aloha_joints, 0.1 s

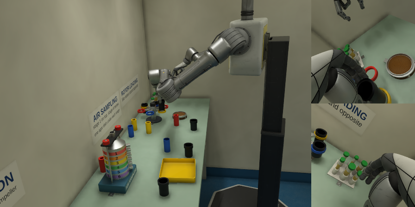R joints 31 72 -53 118 36 -52 57, 599 -350 1052, -1 0 -100, 99 15 -1, 64, tips 12 11 134, 26 91 136, 7 91 136, -11 43 71. L joints 47 28 -57 96 59 -59 -9, 610 -24 994, 1 0 -100, -27 96 0, 43, tips 14 -20 134, 26 -79 136, 7 -79 136, -11 -47 60. Torso joints 925. Base. Camera -153 1537 1589, 43 -84 -33, -90 -44 -8
[0.813, 0.481, -1.000, 1.680, 1.032, -1.025, -0.165, 0.41, 0.014, -0.020, 0.134, 0.026, -0.079, 0.136, 0.007, -0.079, 0.136, -0.011, -0.047, 0.060, 0.535, 1.257, -0.930, 2.061, 0.627, -0.910, 0.986, 0.61, 0.012, 0.011, 0.134, 0.026, 0.091, 0.136, 0.007, 0.091, 0.136, -0.011, 0.043, 0.071, 0.925, 0.000, 0.000, 0.000]

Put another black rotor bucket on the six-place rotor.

[0.810, 0.478, -1.003, 1.671, 1.030, -1.018, -0.171, 0.27, 0.015, -0.039, 0.131, 0.024, -0.069, 0.134, 0.007, -0.070, 0.133, -0.011, -0.047, 0.060, 0.535, 1.257, -0.930, 2.062, 0.626, -0.911, 0.987, 0.61, 0.012, 0.011, 0.134, 0.026, 0.090, 0.136, 0.007, 0.091, 0.136, -0.011, 0.043, 0.071, 0.925, 0.000, 0.000, 0.000]
